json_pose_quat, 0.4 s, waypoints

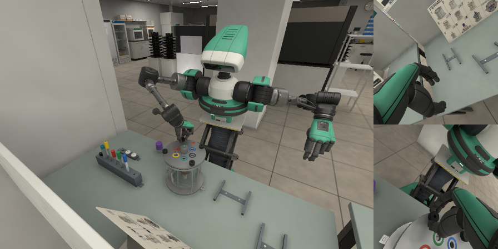R 397 -94 199, 1 0 -100, -99 10 -1, 20, tips 15 29 124, 24 59 125, 7 69 126, -10 40 64, -21 40 57. L 340 440 264, 0 -1 -100, -100 -1 0, 46, tips 15 -16 124, 24 -77 125, 6 -77 125, -10 -40 66, -22 -39 60. Base. Camera 1019 253 703, -76 -40 -51, -46 89 -1
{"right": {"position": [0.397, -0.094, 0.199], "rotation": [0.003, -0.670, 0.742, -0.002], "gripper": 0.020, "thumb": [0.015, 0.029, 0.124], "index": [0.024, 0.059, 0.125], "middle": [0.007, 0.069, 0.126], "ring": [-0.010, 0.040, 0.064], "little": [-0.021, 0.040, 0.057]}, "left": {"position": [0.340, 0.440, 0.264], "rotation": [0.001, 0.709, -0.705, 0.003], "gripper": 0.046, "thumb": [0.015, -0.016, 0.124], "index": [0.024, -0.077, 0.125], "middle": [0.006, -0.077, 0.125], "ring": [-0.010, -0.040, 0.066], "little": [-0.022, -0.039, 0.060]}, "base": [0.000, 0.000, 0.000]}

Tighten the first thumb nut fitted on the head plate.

{"right": {"position": [0.397, -0.092, 0.199], "rotation": [0.004, -0.601, 0.799, -0.002], "gripper": 0.005, "thumb": [0.018, 0.060, 0.111], "index": [0.021, 0.045, 0.119], "middle": [0.005, 0.049, 0.117], "ring": [-0.010, 0.040, 0.059], "little": [-0.021, 0.040, 0.054]}, "left": {"position": [0.340, 0.441, 0.263], "thumb": [0.015, -0.017, 0.124], "ring": [-0.010, -0.041, 0.066], "little": [-0.021, -0.039, 0.060]}}
